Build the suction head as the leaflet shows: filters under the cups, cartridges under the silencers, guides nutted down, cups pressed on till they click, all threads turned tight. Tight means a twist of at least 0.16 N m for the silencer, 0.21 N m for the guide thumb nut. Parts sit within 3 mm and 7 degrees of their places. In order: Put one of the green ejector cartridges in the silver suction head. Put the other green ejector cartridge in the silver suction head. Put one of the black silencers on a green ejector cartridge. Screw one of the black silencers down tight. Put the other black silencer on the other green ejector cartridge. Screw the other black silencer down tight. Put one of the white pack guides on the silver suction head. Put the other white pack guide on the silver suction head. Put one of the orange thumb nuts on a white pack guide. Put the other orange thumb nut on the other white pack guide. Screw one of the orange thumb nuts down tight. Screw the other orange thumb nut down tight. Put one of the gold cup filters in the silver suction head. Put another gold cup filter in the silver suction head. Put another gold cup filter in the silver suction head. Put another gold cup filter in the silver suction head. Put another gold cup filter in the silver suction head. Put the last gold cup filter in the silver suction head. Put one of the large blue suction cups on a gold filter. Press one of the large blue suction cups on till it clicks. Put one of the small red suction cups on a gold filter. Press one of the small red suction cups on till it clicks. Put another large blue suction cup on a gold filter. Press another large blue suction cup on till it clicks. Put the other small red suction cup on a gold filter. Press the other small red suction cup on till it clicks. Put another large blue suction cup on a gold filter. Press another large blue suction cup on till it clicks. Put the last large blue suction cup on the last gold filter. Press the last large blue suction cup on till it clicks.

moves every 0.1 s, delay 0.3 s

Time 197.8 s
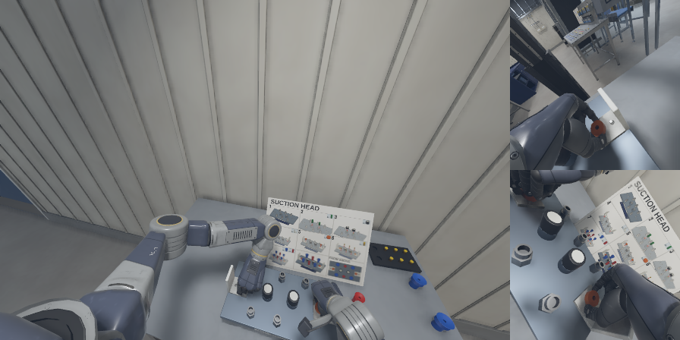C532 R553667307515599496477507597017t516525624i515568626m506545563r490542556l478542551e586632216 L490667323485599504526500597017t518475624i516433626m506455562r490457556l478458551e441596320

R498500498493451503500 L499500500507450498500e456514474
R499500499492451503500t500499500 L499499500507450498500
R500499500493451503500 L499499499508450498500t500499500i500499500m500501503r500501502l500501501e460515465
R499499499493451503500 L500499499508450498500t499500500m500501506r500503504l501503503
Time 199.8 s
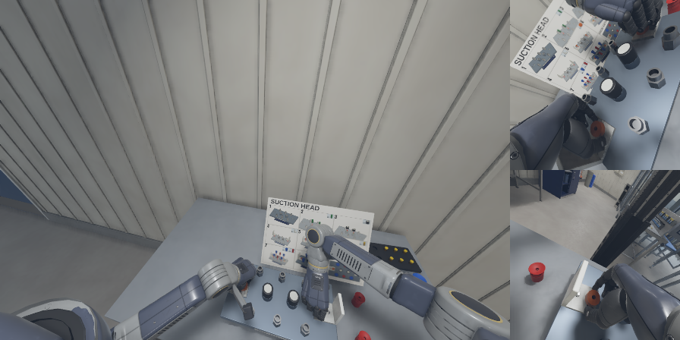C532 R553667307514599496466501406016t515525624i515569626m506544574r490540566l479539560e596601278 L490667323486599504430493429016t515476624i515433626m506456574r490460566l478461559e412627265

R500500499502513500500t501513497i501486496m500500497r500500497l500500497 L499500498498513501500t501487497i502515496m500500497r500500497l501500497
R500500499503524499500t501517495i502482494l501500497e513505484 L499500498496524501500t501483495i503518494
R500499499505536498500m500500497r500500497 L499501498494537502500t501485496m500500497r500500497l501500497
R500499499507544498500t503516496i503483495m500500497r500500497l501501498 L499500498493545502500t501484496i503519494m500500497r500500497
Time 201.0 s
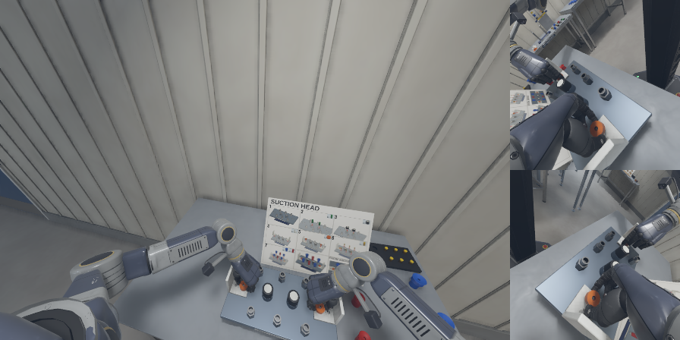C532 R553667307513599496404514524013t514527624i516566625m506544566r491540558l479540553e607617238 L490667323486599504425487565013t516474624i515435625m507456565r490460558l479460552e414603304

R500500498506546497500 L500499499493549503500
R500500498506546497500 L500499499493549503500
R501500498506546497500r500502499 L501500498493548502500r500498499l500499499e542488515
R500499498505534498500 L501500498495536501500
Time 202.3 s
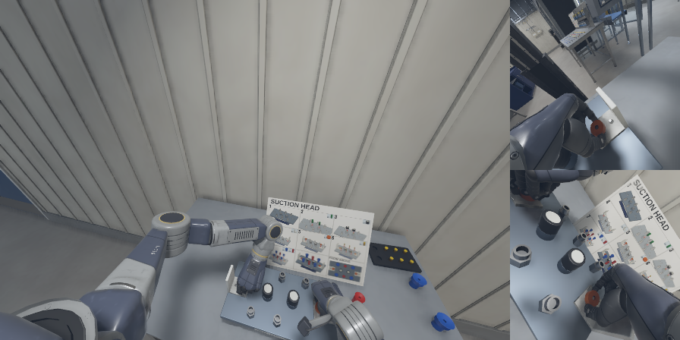C532 R553667307514599497487505599014t516527624i515566625m506545563r490543556l478542551e585633215 L490667323485599503540503592013t517473624i515434626m507455563r490457556l478458551e445594321

R499501498493455502500t500497500i501502500 L499500499507453499500t500503500i500497500e461511486
R499500498493452502500 L499500500507449498500
R499500499493451502500 L499499500508449498500e454513475
R500500500493451503500 L499499499508450498500t499500500i500498500m500501505r500502504l500502504
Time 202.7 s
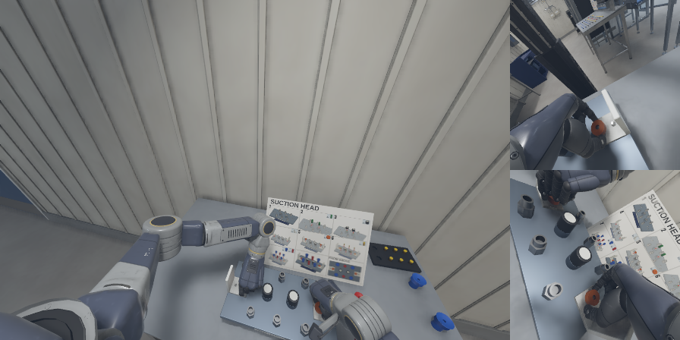C532 R553667307515599496459510591018t516525624i514569626m506545563r490543556l478542551e590631218 L490667323485599504510498599017t516476624i515432626m507455563r490457556l478458551e438596319

R500499499493452503500i500501500m500499502r500499502l500499501 L499499498507450498500i500499500m500501506r500501503l500501503e459513466
R500499499493452502500t499500500m500499506r500498504 L499500499507450497500m500500506r500502506l501502506
R500499499493452502500m500498507r500499503l501498505 L499500499508450498500t499500500m499500506r500501505l501500503
R499499499493452502500m500499507r500499506l500500504 L500499499508450498500m499500502r500500504l500500503
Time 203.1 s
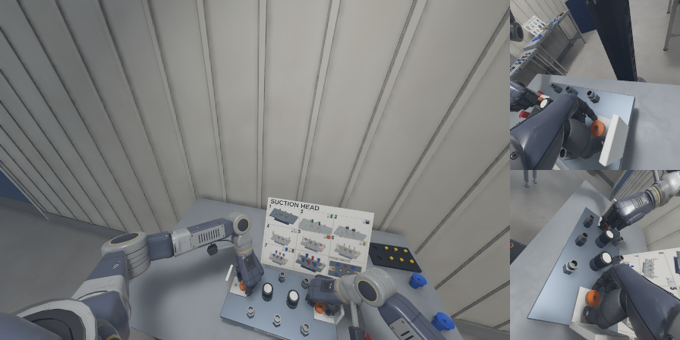C532 R553667307515599496406515529020t516523624i515570626m506545563r490543556l478542551e608616239 L490667323485599504431487571020t516477624i515429626m507456565r490458558l478459553e414603304

R500499499493452502500m500500505r500499505l500499503 L500499498507451498500m500500502r500500502l500500502
R500499500493452502500m500501504r500499505l500500502 L500500498507452498500m500500502r500500502
R500500500493452502500m500500502r500500502e478481545 L500500498507453499500
R500500499493453502500r500500502l501500502 L500499499507452499500m500500502r500500502l500500501
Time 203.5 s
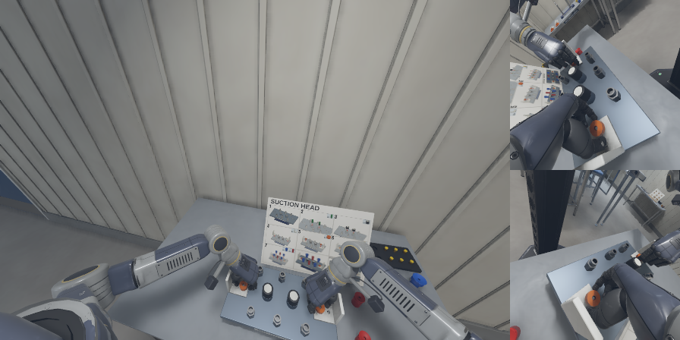C532 R553667307515599497411512457020t516522624i515572626m506543571r490541562l478540556e606607261 L490667323485599503401485501020t515477624i515428626m506456571r490459564l478460557e404611285

R501499499495465501500m500500501 L500499500506464499500
R501499499498485500500 L500499499503484500500m500500501
R501500499500497500500l500500501 Ll501501501
L500501499500500501500
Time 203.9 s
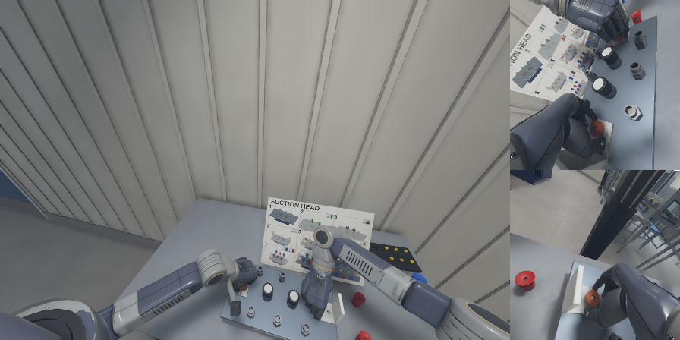C532 R553667307514599496454503411020t516522624i515572626m506543574r490540565l478540558e598602275 L490667323486599503420490441020t515477624i515428626m506456573r490459565l478460558e408622271

hold
Ri500498500 Li500503499
Rt500504500i500494500 Lt500495500i500507499
Li500506500
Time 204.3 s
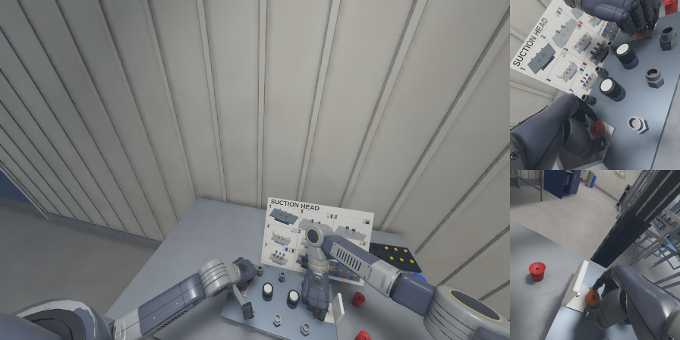C532 R553667307514599496467501406020t516523624i515572626m506543574r490540566l479540559e596601278 L490667323486599503429492430020t515477624i515428626m506457574r490459566l479461560e410625267

R500500499501502500500t500504500i500494499 L500499498500501500500
R500500499t500499500i500497499 L500499499500502500500t500497499i501503499
R500500499501506500500t500506499i501491498m500500499r500500499 L500500499499507500500t501491498i502510497m500500498r500500497l500500498
R500499499501513499500t501513497i502486496m500500497r500500497l500500498e506501494 L500500499498513501500t501485496i502515495m500500497
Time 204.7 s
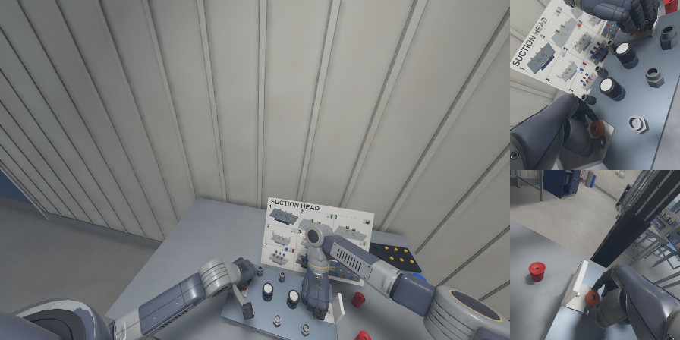C532 R553667307514599496466501406016t516525624i515568626m506543574r490540566l479540559e596601278 L490667323485599503429492430015t515475624i515432626m506457574r490459566l479461560e410625267

R500499499503524499500t501517496i502482495 L500500498496524501500t501484496i502516495m500500497r500500497l501500497
R500500499506536499500m500500497r500500497l501500497 L500501498494537501500t500484496m500500497r500500497l501499497
R500500499507544499500t502517496i502483495m500500497r500500497e521514462 L500500498493544502500m500500497r500500497e489464545
R501499500507546498500t503517495m500500497r500500497l501501498 L500499499493546502500i503516496m500500497r500500497l500500498
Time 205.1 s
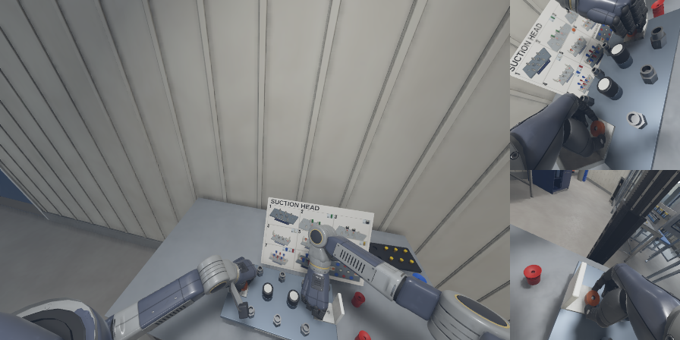C532 R553667307515599496453504412014t515526624i516566625m507543572r490540564l478540558e600602274 L490667323485599503419490442013t516473624i515434625m506456572r490459564l479461558e406620274

R501500499507546498500m500500497r500500497l500500498 L500500499493547501500m500500497r500500497l500500498
R501500499507547498500m500500497r500500497l500500498e510519452 L500500499493547501500
R501500499507547498500 L500499499492548502500m500500497r500499497l500499498
R501500499507546498500m500500497r500501498l500501498 L500500499492549502500
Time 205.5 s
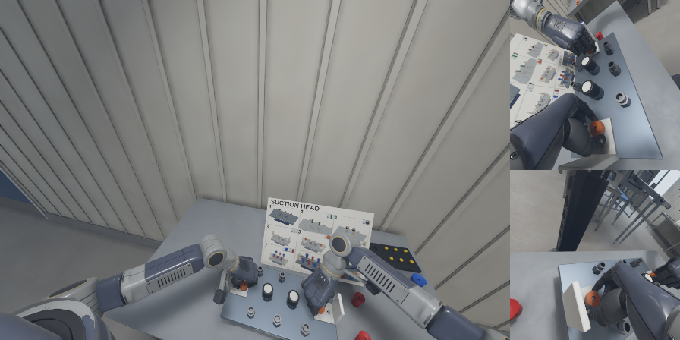C532 R553667307514599496413511453013t514526624i515565625m507544569r490540561l479540555e606608261 L490668323484599503401484497013t516473624i515434625m507456568r490459561l479460555e404609288

R501500499507546498500 L500500499493550501500
R501500498507546497500 L500499498493550502500m500499498r499499499l500499499
R501500498506546497500m500501498r499501499l500501499 L500500498493549502500e545485529
R501500498506546498500 L500500499493549502500
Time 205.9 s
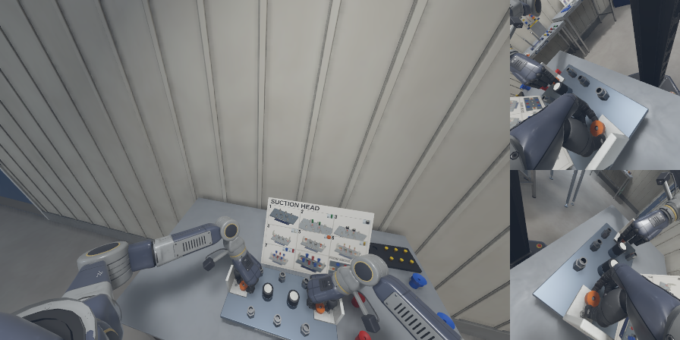C532 R553667307514599496406514531013t515526624i515565625m507544565r490541558l479541553e606619234 L490667323485599503432488572013t516473624i516434625m507456565r490459557l479460552e419600309

R501500497506546497500 L500500499493549502500r500499499l500499499
R500500498506546497500r500501499l500500499 L500500498493549502500e544489514
R500500498505534498500 L500500498495536502500
R500499498502515498500 L500499498498516501500
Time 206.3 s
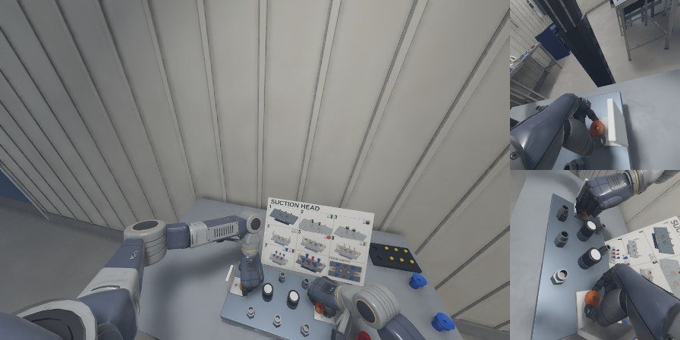C532 R553667307513599497450510586014t515527624i515566625m507545563r490542557l478542552e592630218 L490667323486599503501497600013t516473624i516434625m507455563r490458557l478459552e438595319

hold
L500500498
R500499498500500500500
hold
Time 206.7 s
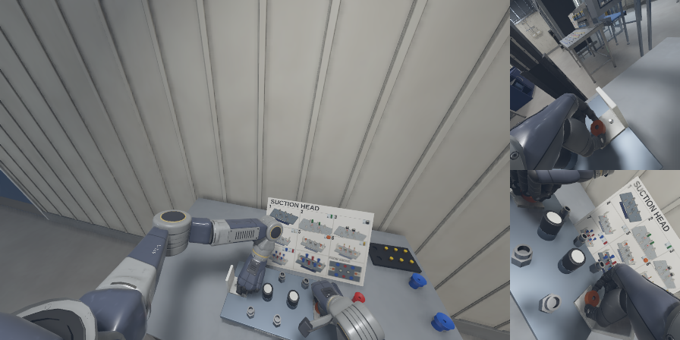C532 R553667307514599497487505599014t516527624i515566625m507545563r490542556l478542551e585633215 L490667323485599503541503591013t517473624i516434626m507455563r490457556l478458551e445593322

Le499511495
Le499518492
hold
hold
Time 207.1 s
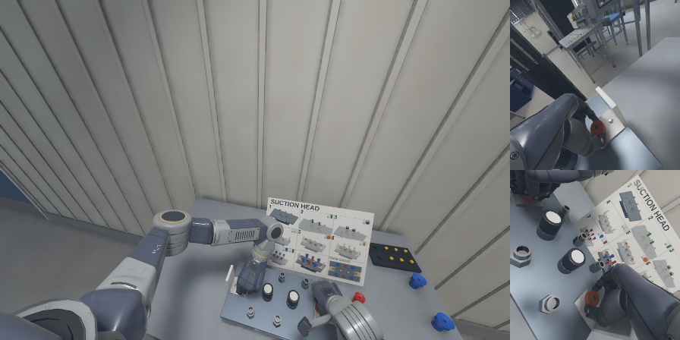C532 R553667307514599497487505599014t516527624i515566625m507545563r490542556l478542551e585633215 L490667323485599504541503591013t517473624i516434626m507455563r490457556l478458551e445595321

hold
R500500498500498500500t500509498i501490498 L500500498500498500500t499492498i501509497
R500500498499495500500t500501500i500499500 L500499498501495500500t500499500i500501500
R500500498497485500500t500499500i500501500 L500499498502484499500t500501500i500499500e490496501
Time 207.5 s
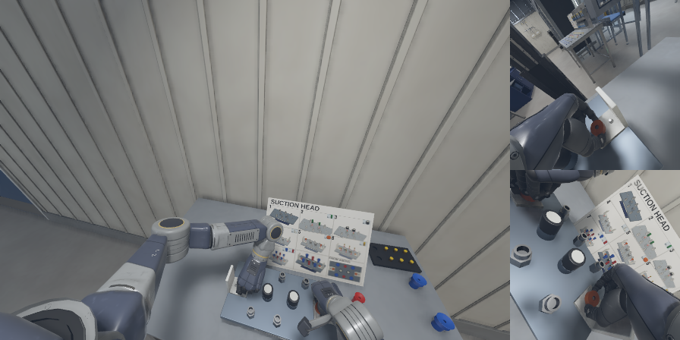C532 R553667307514599497487505599014t516527624i515566625m507545563r490542556l478542551e585633215 L490667323485599504541503591013t517473624i516434626m507455563r490457556l478458551e445597319

R500501498495468501500t500497500i500502500 L500500499505467499500t500502500i500497500
R500501498493456502500t500496500i501502500 L499500500507455499500t500502500i500496500e464508488
R500500499493453502500t500497500i501502500 L499500499507451498500
R499501499493452502500e536474537 L499500499507451497500
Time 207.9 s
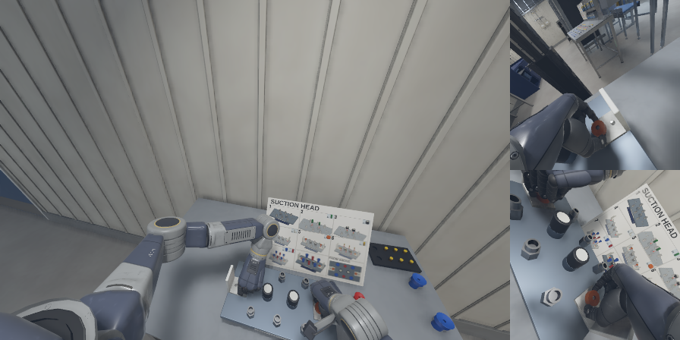C532 R553667307514599496470508595016t516526624i514569626m507545563r490542556l478542551e587632216 L490667323485599504524500597017t516475625i516433626m507455563r490457556l478458551e442597320

R499500499493452502500 L499499500507451498500i500499500m500500502r500501501l500501501
R499499499493452502500i500501499m500500501r500500501l500500501 L498499499507451498500
R500499499493452503500m500499506r500500503l500499504 L499499499508451498500m500501503r500501502
R500499499493452503500t499500500m500498507r500499503l500499503 L500499499508451498500t499500500m500501505r500501504l500500503
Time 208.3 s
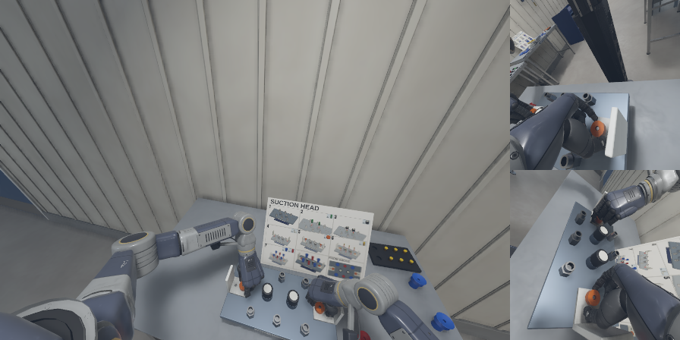C532 R553667307515599496415515550021t516522624i515571626m507545563r490542556l478542551e603622228 L490667323485599504452490587020t517477625i516429626m507455563r490457556l478458551e425602311

R499499500493453502500m500499507r500498507l501498505 L500499499507451498500m500500506l501501504
R499499500493453502500m499500505l501500503 L499500498507451498500i499500500m500500506r500501507
R500499499493452502500m499501504r500500504l500500503e484480549 L499500498507451498500t499500500m500500505l501502504
R500500499494452502500r500500502l500500502 L500500498508451498500m500500502
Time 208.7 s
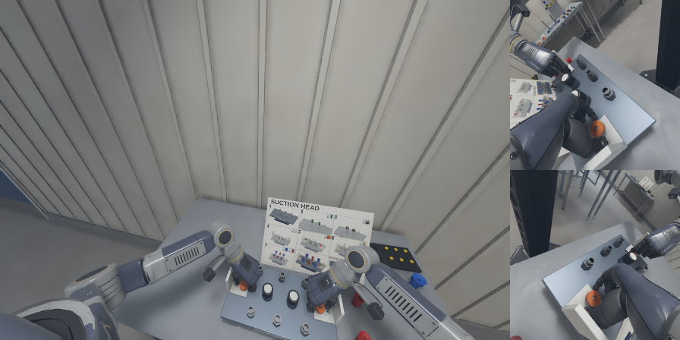C532 R553667307515599496406513470020t515522624i515572625m507543570r490541560l478540555e608610255 L490667323485599503403484520020t516477625i516429626m507456569r490459560l478459554e408613289

R500500499494453502500i500499500r500500502 L500500499508451499500m500500502l501501503
R501500499494462501500e479486531 L500499499506461499500r500500501l500500502
R501500499497481500500l501500501 L500499499503480500500
Rm500500501
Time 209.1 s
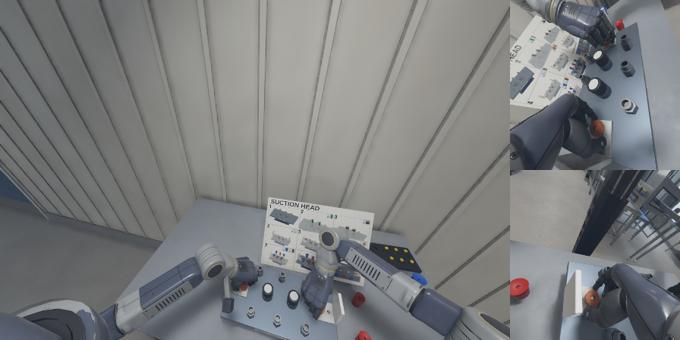C532 R553667307514599497450504413021t515522624i515572625m506544573r490540565l478540558e599602274 L490667323486599503416490447020t515477625i515429626m507456573r490460565l479461558e410625267

Rl500499501
R500499499500500500500l500499501 L500500499
hold
hold
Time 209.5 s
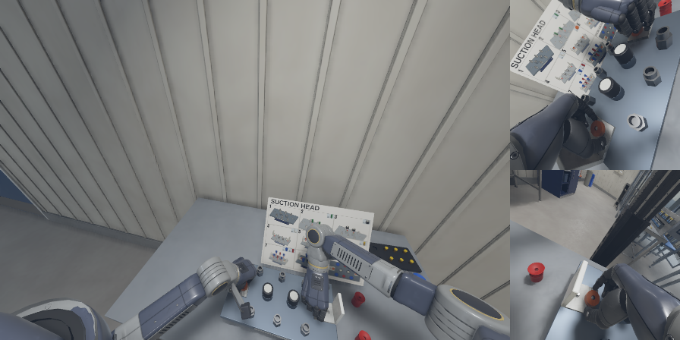C532 R553667307514599496465502406021t515522624i515572625m506543574r490540566l479539559e596600278 L490667323485599503427491432020t515477625i515429626m507456574r490460566l478461560e413628263

Rt500505500i500494500 Lt500494500i500506500
R500500499501501500500i500491500 L500500499500501500500
R500500499501502500500i500494500 L500500499500502500500t500495500i500507500
R500500499500503500500i500499500 L500500499500503500500t500496499i500505499
R500500499501509500500t501509498i501494498m500500498r500500498l500501498 L500500499499508500500t501490497i502511497m500500498r500500498l501500498
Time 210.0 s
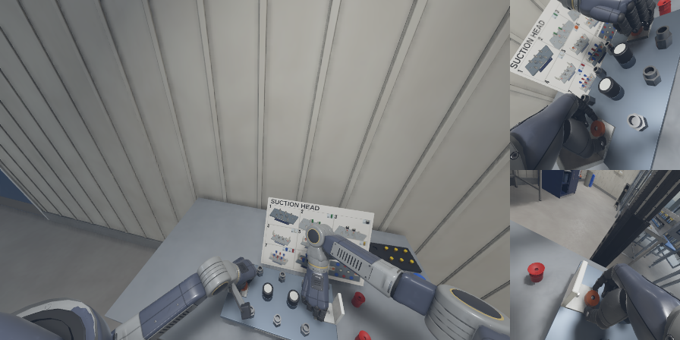C532 R553667307514599496466502406017t515525624i515569625m506543574r490540566l479539560e597600278 L490667323485599503426491433016t515475625i515431626m507456574r490460566l478461560e413628263

R500500499503516499500t501515496i502487496m500500497r500500497l501500497 L499500499497516501500t501483495i503517494m500500497r500500497
R500500499504529499500t502517495i502485495m500500497r500500497l501501497 L499501498495530502500t501482495i503517494m500500497r500500497l501499497
R500500499506541499500t503517496i502485496m500500497r500500497l501501497e520512467 L500500498494542502500t500483495m500500497r500500497
R500500498507545498500m500500497r500500497 L500500498493546501500m500500497r500500497l501500498e491469548
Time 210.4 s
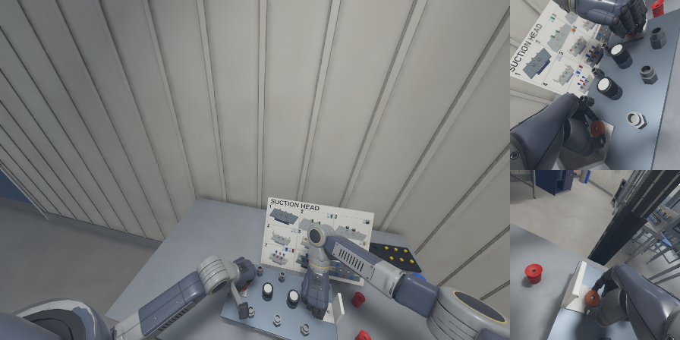C532 R553667307514599497456503410014t515526624i516567625m506543573r490540565l478539559e599602275 L490667323485599503420490441014t516473624i515434626m507456573r490460565l479461559e411625267

R501499498507546498500m500500497r500500497l500500498 L500499498493547501500m500500497r500500497l500500498
R500499499507546498500m500500497r500500497l500500498 L500499498493548501500m500500497r500500497l500500498
R500500499507546498500e507518452 L500499499492548502500
R501500498507546498500t504517495m500500497r500501497l500501498 L500499499492547502500m500500497r500499497l500499498
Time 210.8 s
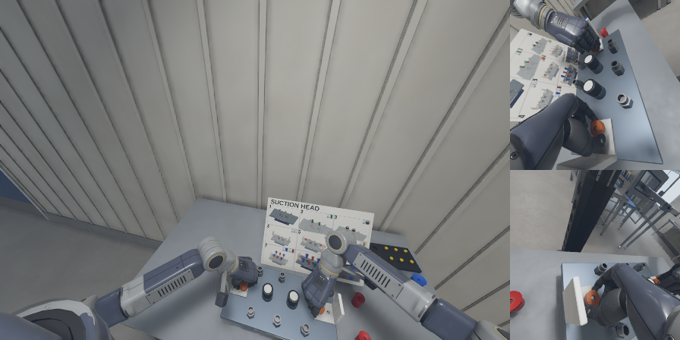C532 R553667307515599496417510445013t514527624i516566625m506544570r490540562l479540555e606606263 L490668323485599504402485490013t516473624i515434625m507456570r490460562l479460556e406616281

R501500498507546498500 L500499498493547502500
R500500498507546498500m500500497l500501498 L500499498493547502500m500500497l500499498
R500500498507546498500t504517495i501486496m500501498r500501499 L500499498493547502500
R500501497506546497500 L500499498493547501500m500499498r500499499l500499499e542484528
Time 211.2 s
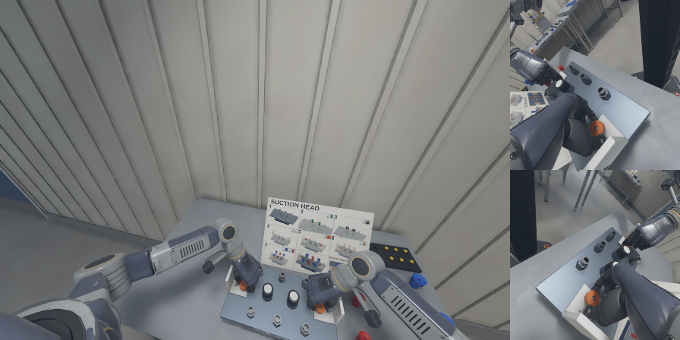C532 R553667307514599496404515522013t514527624i516566625m506544566r490541558l479541553e608617237 L490667323485599503426487566013t516473624i515434625m507456566r490460558l479460553e417605305

R500501497506546497500 L500499498493547501500
R500500498506547497500t504517495m500501499r499501499 L500499498494548502500
R499500498506543498500 L500499498494544502500r499499499e538488513
R499499498504526498500 L500499498496527502500
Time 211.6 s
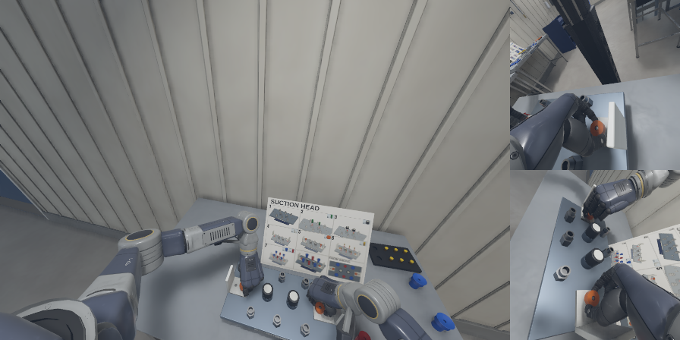C532 R553667307514599496442511580013t515527624i516566625m506544563r490542557l478541551e595628219 L490667323486599503489495599013t516473624i515434625m507456563r490459557l478458552e435599317

R499499498501509499500
L500500498500502500500
Lt497484495r500499500
hold
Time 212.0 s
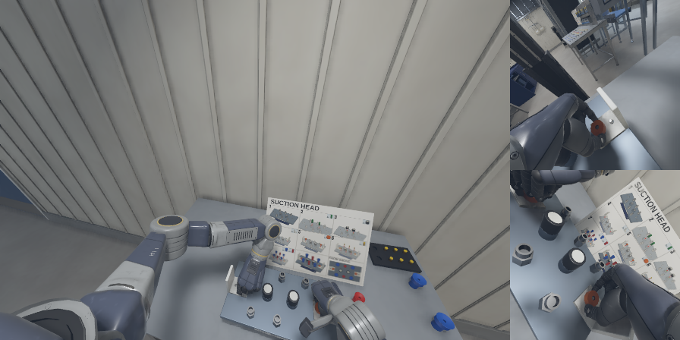C532 R553667307514599497488504599014t516527624i516566625m506545562r490543556l478542551e585633215 L490667323485599504540503592013t518473624i515434625m507455563r490458556l478458551e445596320

Rt501513497i501489497 L499499498500499500500t498488497i502513497
R499500499499496500500t500504499i500496499 L499499498501495500500t499496499i500504499
R499500498498490500500t500499500i500501500 L500500498502489499500t500501500i500499500r500501500
R500500498496475500500t501498500i501502500 L500500498504474498500t500502500i500498500
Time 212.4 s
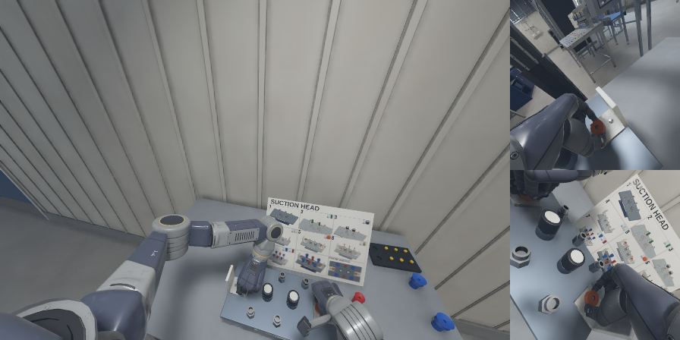C532 R553667307514599497488505599014t516527624i515566625m506545562r490543556l478542551e585633215 L490667323485599504541503591013t517472624i515434625m507455563r490457556l478458551e445596320

R500501498494460501500t501497500i501503500 L499500498506458498500t500502500i500497500e467510489
R500501498494454502500t500497500 L498500499507452499500t501501500
R500500499493453502500e539474533 L499500500507450498500i500499500
R501499500493453502500i500501500 L499500500508450498500
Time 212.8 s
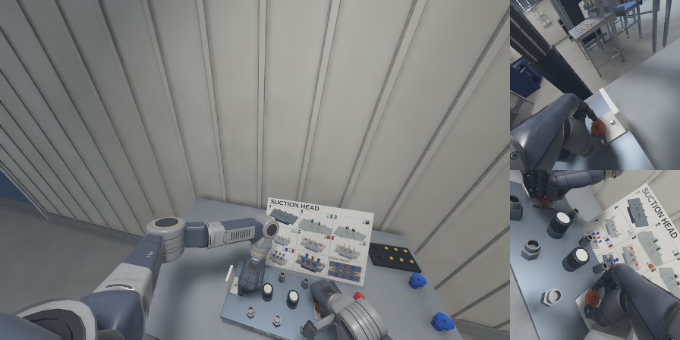C532 R553667307515599496462510592017t516525625i515569625m506545562r490543556l478542551e593629220 L490667323486599504513498599017t517476624i515432625m507455563r490458556l478458551e436598317

R500499499493453502500t500499500m500500501r500500501 L498500499508451498500e459515468
R500499499493453502500t499499500m500499505r500498503l501498503 L499499499507451498500t499500500m500501504r500501502l500501501
R500499500493453502500m500499506r500498506l500498505 L499499499507451498500t499501500i500499500m500501505r500501504l500500502
R500499500493453503500m500500506r500499504l500499504 L500499499508451498500t498501500m500501507l501502504e474516458
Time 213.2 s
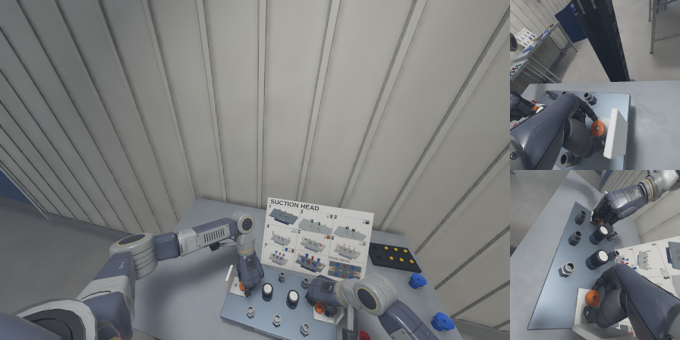C532 R553667307515599496415515551020t516523625i516570625m506545562r490543556l478542551e605620231 L490667323485599504449489585019t518477624i515430625m507455563r490458556l478458551e422604309

R500499499493453503500i499500500m500500506l500500502 L500500498508451498500i500499500m499500506l500501503
R500499499493453502500m500499505r500500502l501500502 L500500498507451498500m499500505r500500504l501502505
R500500499493453501500m500500502 L500499498507451498500m500500502
R500500499494453502500m500500502r500500502e478482543 L500499499508451498500m500500502r500499503
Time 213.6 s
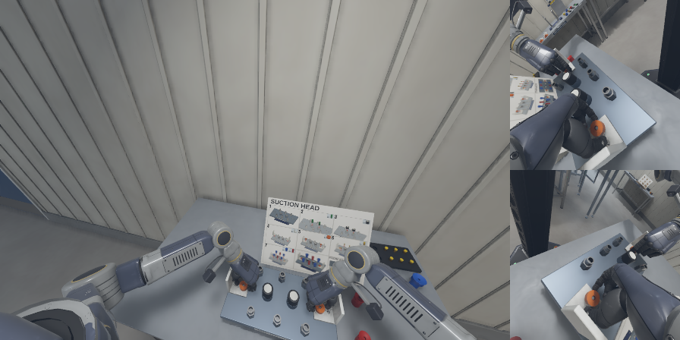C532 R553667307514599496405513471021t515522625i516571625m506545569r490541561l478540556e608608257 L490667323485599504403484516019t516477624i515430625m507457569r490459560l478460554e406613286

R500500499494456502500r500500502l500500502 L500499499507454498500m500500502r500500502l500500502
R500499499496473501500r500500502 L500499499504472499500t499500500
Rm500500501r500500502 L500500499502491501500r500501501
Rl500500501 Lr500501501
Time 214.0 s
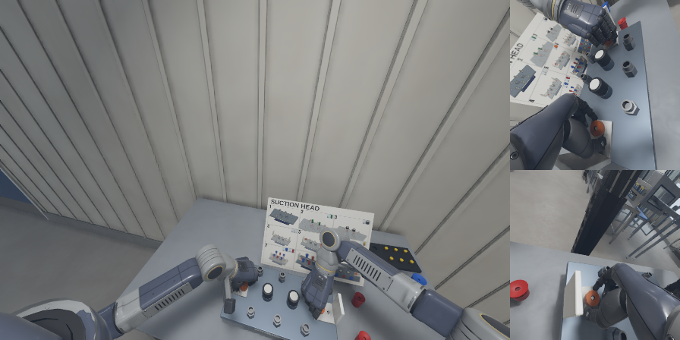C532 R553667307514599497441506420021t515522625i515571625m506544573r490541563l479539557e601603272 L490668323486599503413489452020t516477624i515429625m506457573r490459564l479461558e408622271

hold
L499500499500500500500
Rl501500500
Rt499505500i500496500 Lt500495500i499505500
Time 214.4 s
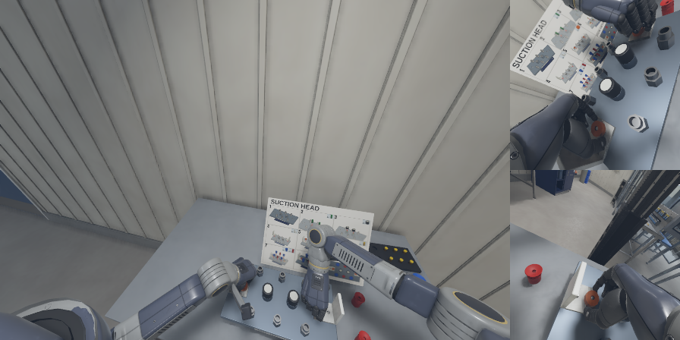C532 R553667307514599496461502408021t515522625i515571625m506543574r490541566l478539559e597601277 L490667323486599504427492432020t515477624i515429625m506457574r490460566l478461560e412627264

L500500498500501500500
R500500499500501500500t500505500i500496500 Lt500495500i500505500
R500500499501502500500t501500500i500496500 L500500499499502500500t501498499i501503499
R500500499501506500500i500498500 L500500499499506501500t501492498i502509498m500500498r500500499l501500498
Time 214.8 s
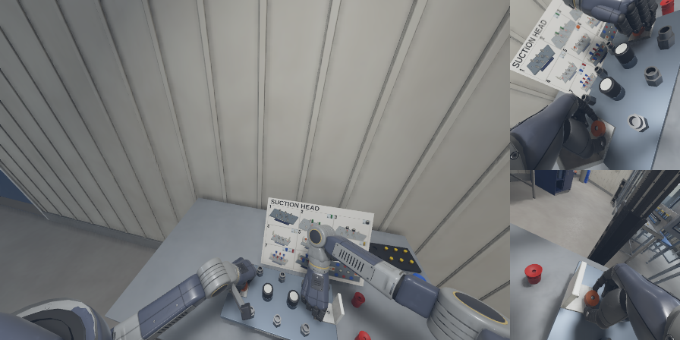C532 R553667307514599496461502408019t515523625i515571625m506543574r490541566l479539559e597601277 L490667323486599504428492431018t515476624i515430625m506457574r490460566l478461560e412627264

R500500499502512499500t501507498i501495499m500500499 L500500499499512501500t501485496i502515496m500500497r500500497
R501500499504524499500t501514497i502489497m500500497r500500497l500500497 L500500498497522501500t501483496i502517495m500500497l501500497e488487521
R501499499506539499500t501519495i502484495e521511469 L500500498494536502500m500500497r500500497
R501499498507549498500t502517495m500500497r500500497 L500500498493544502500i503517495m500500497r500500497l501500497e487469547
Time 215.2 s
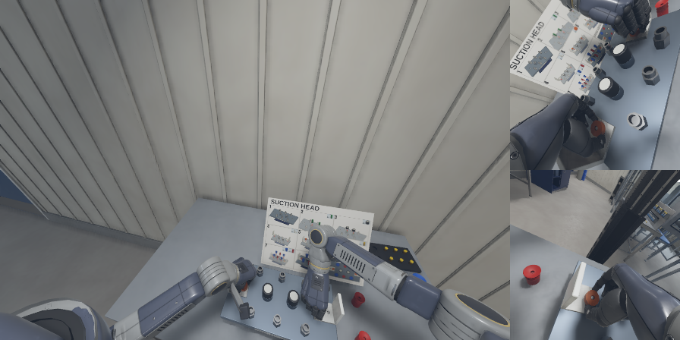C532 R553667307514599497457503410016t515525625i515567625m506544574r490541566l479539559e598601276 L490667323485599504424491435014t515474624i515433625m506457574r490460566l479461559e411626265

R500500498508553498500t503517495i502484495m500500497r500500497l501501498 L500500499493546501500m500500497r500500497
R500499498508553498500t504517495m500500497l501501498 L500499499493547501500t501484495m500500497r500500497l500500498
R500499499508553498500i502485496m500500497r500500497l501501498e506520446 L500500498493548502500m500500497r500499497l500500498
R501500498508553498500m500500497r500501497l500500498 L500500498493548502500
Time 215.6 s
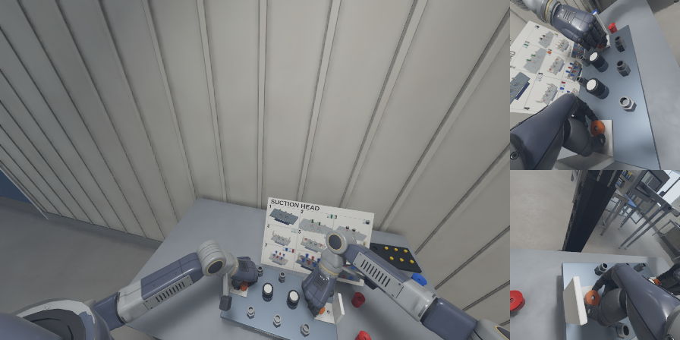C532 R553667307515599496412512454013t513527624i515566625m506544571r490541562l479539556e608608257 L490667323485599504402485488013t515473624i515434625m506457569r490460561l479461555e405613285

R501500498508553498500 L500499498492547502500m500500497r500499498l500499498
R500500498507553497500t504518495m500500497r500501497l500500498 L500499498493547502500
R500500497507552497500 L500500498493548502500
R500500497508552497500 L500500498493548502500t501482495i502515495m500499499r499499499l500499499e542485530
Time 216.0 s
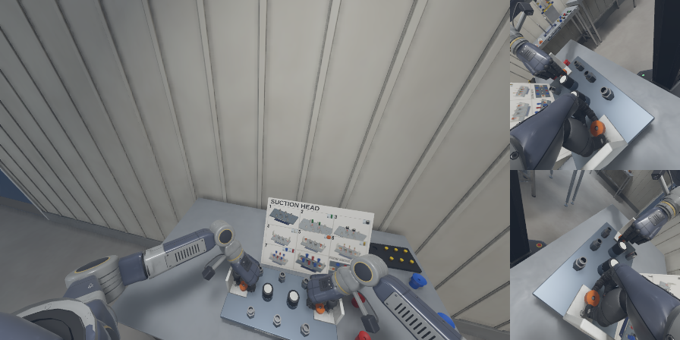C532 R553667307514599496407514534013t514527624i515566625m506544567r490541559l479540554e607619233 L490667323485599504420486558013t516473624i516434625m506457566r490460558l479461553e415605303

R499500498507553497500t503517495m500501498r500501499l500501499 L500499499493547502500
R499499498506541498500 L500499499493547502500
R499499499503519498500 L500500498493548502500t500483495m500499499r500498499l500499499e541487515
L500499498495537501500
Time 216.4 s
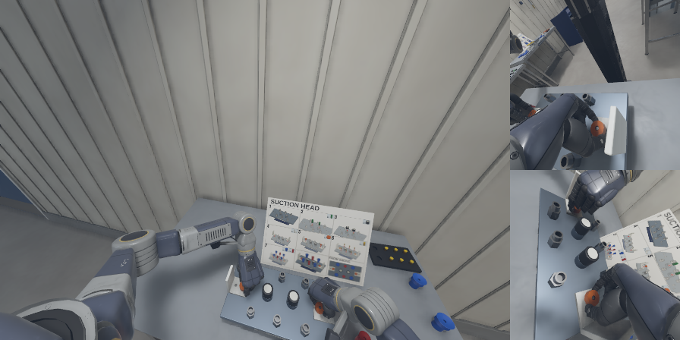C532 R553667307514599497461508592013t515528624i515566625m507544564r490542557l479541552e590631217 L490667323486599504479493598013t516474624i516435625m506456563r490459557l478459552e432598316

L500499498498517501500
R499500498500500499500
Lt497484495i502516495
L499500498500500500500
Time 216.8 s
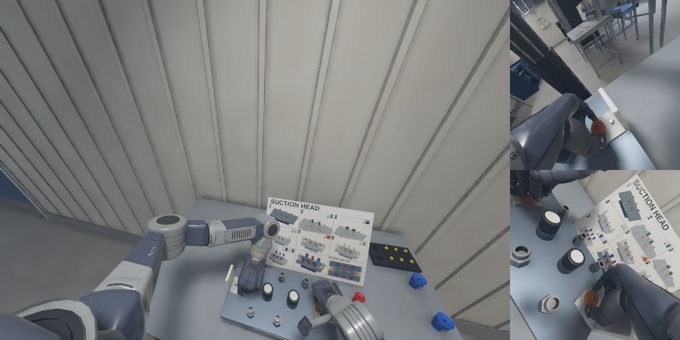C532 R553667307514599497488505599013t515527624i515565625m507545563r490542556l478542551e586633216 L490667323486599503538502593013t518473624i515434625m506455562r490457556l478458551e444595320

hold
hold
R499500498499497499500t501509498i501493498 L499499498500497500500t498492498i501508498
R499500498498493499500t499500500i500499500 L499499498501494500500t500500501i500501500
R499500498497482500500t500498500i500501500 L499500498503482499500t500501500i500499500
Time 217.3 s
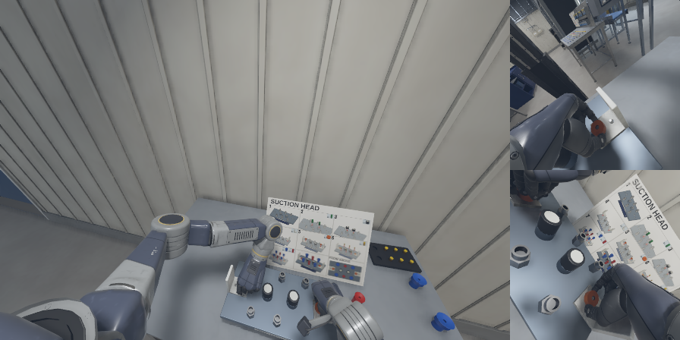C532 R553667307514599497489504599013t515527624i515565625m507545563r490542556l478542551e586632216 L490667323485599504539503592013t518473624i515434625m506455562r490457556l478458551e444595320

R499501497495467501500t500497500i500502500e526487511 L499500499506465498500t500502500i500497500e472507491
R500501497493456501500t500497500i500503500 L499500499507454498500
R500500498493453502500 L499500499507450498500i500498500e457513480
R499500499493453502500e535473538 L499500500507450498500
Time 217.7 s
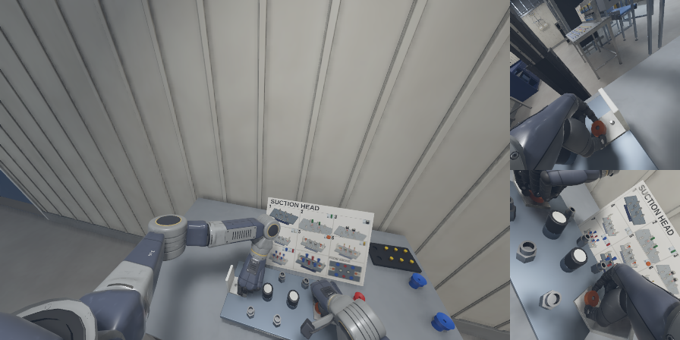C532 R553667307515599497469508595017t515525625i515568625m507545563r490542556l478542551e592629218 L490667323486599504520499598017t517476625i515433625m506455562r490457556l478458551e438597319

R500500499493453502500 L499500499507450498500
R500499499493453502500t500499500m500500501 L499499499508450498500m500500501e460516464
R500499499493453502500m500499505r500498503l500499504 L499499499508450498500t500501500i500499500m500501504r500501502l500501501
R500500499493453502500i500501500m500498507r500498506l500499503 L499500499507451498500m500501505e470515460
